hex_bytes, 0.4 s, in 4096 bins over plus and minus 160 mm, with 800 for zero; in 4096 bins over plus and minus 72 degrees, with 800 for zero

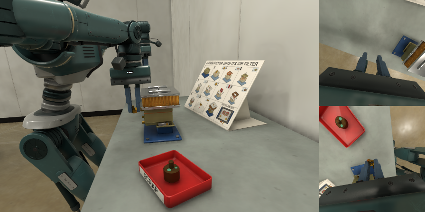R -83 141 536, 0 100 -1, -100 0 -5, 13. L -74 62 979, 0 100 0, 26 0 -96, 28. Base. Camera 295, -1 25 97, 100 5 0

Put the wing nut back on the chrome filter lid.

49A66454F7FD8068B9EE88017FA806800800800BDB800800800
